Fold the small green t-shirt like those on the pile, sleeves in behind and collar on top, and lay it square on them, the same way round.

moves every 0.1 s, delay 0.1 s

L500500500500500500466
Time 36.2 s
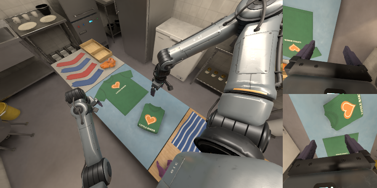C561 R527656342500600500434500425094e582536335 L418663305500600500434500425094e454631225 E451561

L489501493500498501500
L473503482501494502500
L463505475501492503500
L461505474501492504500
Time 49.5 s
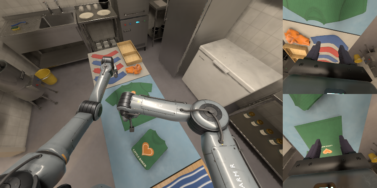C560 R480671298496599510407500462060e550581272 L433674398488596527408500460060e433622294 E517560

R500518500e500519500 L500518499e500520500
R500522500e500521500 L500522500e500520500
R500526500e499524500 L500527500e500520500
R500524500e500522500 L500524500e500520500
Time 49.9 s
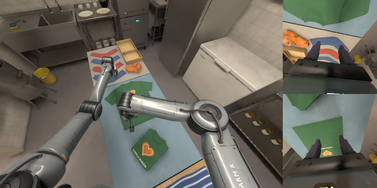C560 R480672298496599510407500462060e550581272 L433674398489596527408500460060e433622294 E517560

R500521500e500520500 L500521500e500520500
R500519500e500520500 L500519501e500520500
R500520500e500520500 L500520500e500521500
R500520500e500520500 L500520500e500521500
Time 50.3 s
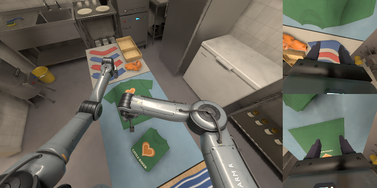C560 R480673298496599510407500462060e549582272 L433675399489596527408500460060e433622294 E517560

R500520500e500520500 L500520500e500521500
R500521500e500521500 L500521500e500521500
R500520500e500521500 L500520500e500520500
R500520500e500520500 L500520500e500520500
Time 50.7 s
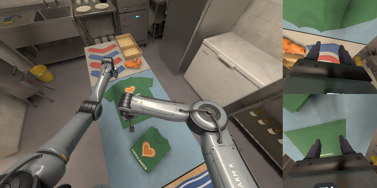C560 R480673298496599510407500462060e549581272 L433675398489596527408500460060e433622294 E517560

R501520500e500520500 L500520500e500520500
R500519500e500520500 L500520500e500520500
R500519500e500519500 L500519500e500520500
R500516500e501517500 L500515500e500520500
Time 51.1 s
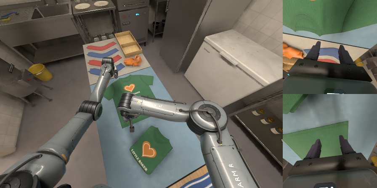C560 R480673298496599510407500462060e550582272 L433675398489596527408500460060e433622294 E517560

R500510500e501513500 L500509500e500516500
L500504500e500508500
hold
hold
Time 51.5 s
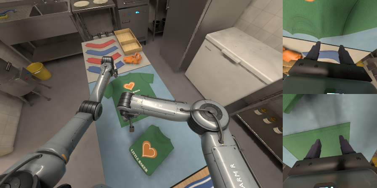C560 R480671298496599510407500462060e550580272 L433673398489596527408500460060e433622294 E517560

hold
hold
R499509499 L502507499
R499517499 L504513498
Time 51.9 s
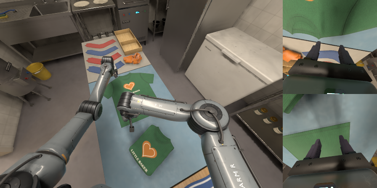C560 R480671298496599510407500462060e550581272 L433674398488596527408500460060e433622294 E517560

R499519498499499500500 L504516497500501500500
R499519498 L504515498
R498519498 L504515499
R499519498500500499500 L504515499
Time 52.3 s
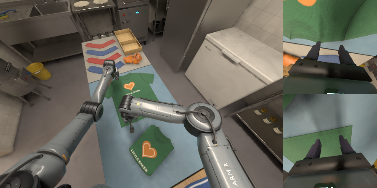C560 R479679297496600509408500462060e548585272 L434680398489596527408500461060e434623293 E517560

R499519498 L504515498
R498517498499499500500 L504514498500501500500
R499510499 L502509499
L501502500
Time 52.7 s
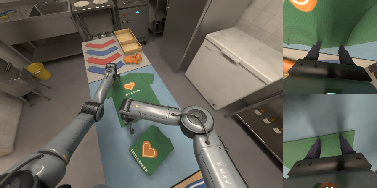C560 R479687296497600508408500461060e546590271 L436686397489596527408500461060e435623293 E517560

hold
R500500500
R500501500
R500502500 L500502500
R500502500 L499503501
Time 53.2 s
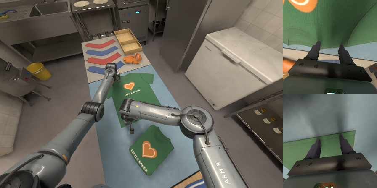C560 R479688296497600508408500461060e546591271 L436687397489596527408500461060e435623293 E517560

R500502500 L499504501
R500502500 L500503501
R500503500 L500503501
L500504501
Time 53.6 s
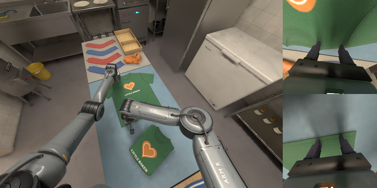C560 R479689296497600508408500461060e546591271 L436688397489596527408500461060e435623293 E517560

R500502501 L499504501
R500502501 L499503501
R500503500 L499504501
L500505500
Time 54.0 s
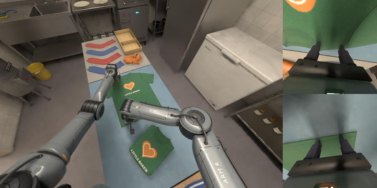C560 R479690296497600508408500461060e545592271 L436689398489596527408500461060e436621294 E517560

hold
R500502499
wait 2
R500502499500500500497 L500504498500500500497
hold
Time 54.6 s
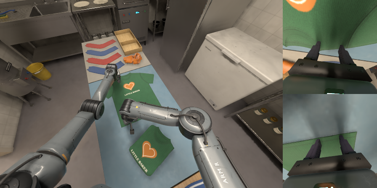C560 R479690296497600508408500461060e545592270 L436689398489596527408500461060e436621294 E517560

L500505498
R500503499
R500503499500500500497 L500505498500500500497
hold
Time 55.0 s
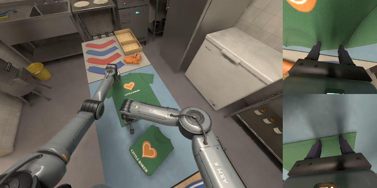C560 R479690296497600508408500461054e545592270 L436689398489596527408500461055e436621294 E517560

R500503499501500500497 L500504497500500500497
hold
R501502498500500500497 L500505498499500500497
R501503498
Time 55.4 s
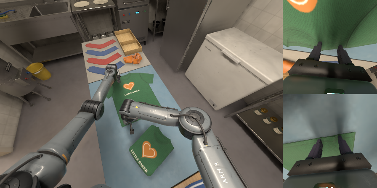C560 R479690296497600508408500461049e545592270 L436689398489595527408500461050e436621294 E517560

R501503499500500500497 L500505498500500500497
hold
R501503498500500500497 L500505497500500500497
hold
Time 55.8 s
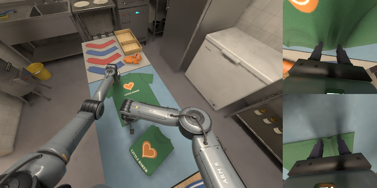C560 R479690297497600508408500461043e545592270 L436689398489595528408500461044e436621294 E517560

R501504498500500500497 L500505497499500500497
hold
R501503498500500500497 L500504497500500500497
L500505497
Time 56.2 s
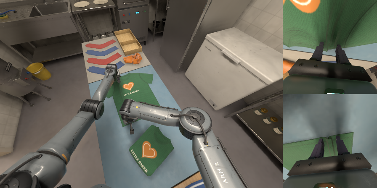C560 R479690296496600508408500461038e545592270 L436689398489596527408500461039e436621294 E517560

R500504498500500500497 L500505497499500500497
hold
R501503498500500500497 L500505497500500500497
hold
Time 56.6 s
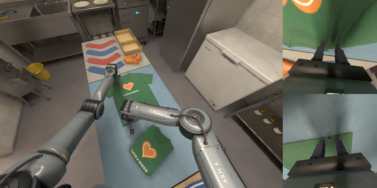C560 R479690297496600508408500461035e545592270 L436689398489596527408500461036e436621294 E517560

R501504498500500500497 L500506497499500500497
hold
R501504498499500500497 L500505497500500500497
hold
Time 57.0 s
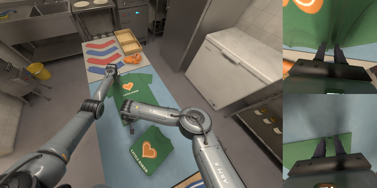C560 R479690297496600508408500461030e545592270 L436689398489596527408500461031e436620295 E517560

R501503498500501500497 L500505497499500500497
hold
R500504498500500500497 L500505497500500500497
hold
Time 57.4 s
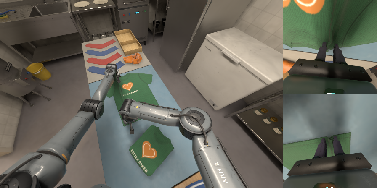C560 R479690297496600508408500461022e545592270 L436689398489596527408500461023e436620295 E517560

R500504497500500500497 L500505497499500500497
hold
R501503498500500500497 L500506497500500500497
hold
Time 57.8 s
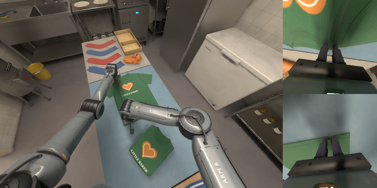C560 R479690297497600508408500461017e545592270 L436689398489596527408500461018e436620295 E517560

R501504497500500500497 L500505497499500500497
hold
R501504498500500500497 L500505497500500500497
hold
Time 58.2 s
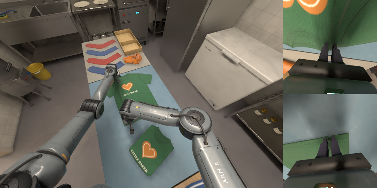C560 R479690297496600508408500461012e545592270 L436689398489596527408500462013e436620295 E517560

R501504497500500500497 L500506497500500501497
hold
R501504498499500500497 L500506496499500500497
hold
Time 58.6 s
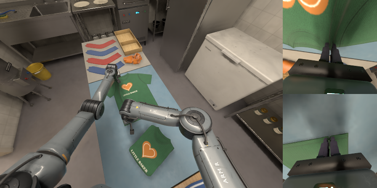C560 R479690297496600509408500461007e546592270 L436689399489595528408500461008e436621294 E517560

L500505496499500500497
hold
R500503497500500500497
hold
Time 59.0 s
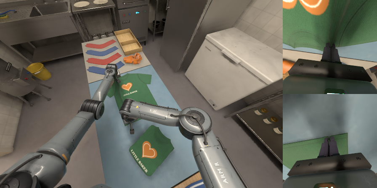C560 R479690297496600508408500461007e545592270 L436689398489596527408500462005e436621294 E517560

hold
R501504497 L499505497500500500507
hold
R500504497500500500507
hold
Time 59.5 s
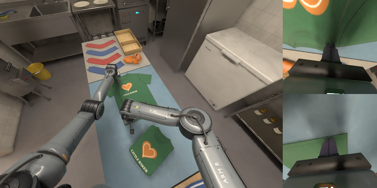C560 R479690297496600508408500461005e545592270 L436689398489595528408501462006e436621294 E517560

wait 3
R501503497
hold
hold
R500504498
hold
hold
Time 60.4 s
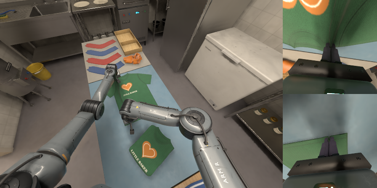C560 R479690297496600508408500461005e545592270 L436689398489595528408501462006e436621294 E517560

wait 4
R501503497500500500490 L500504497499500500490
hold
hold
R500502498 L500503497
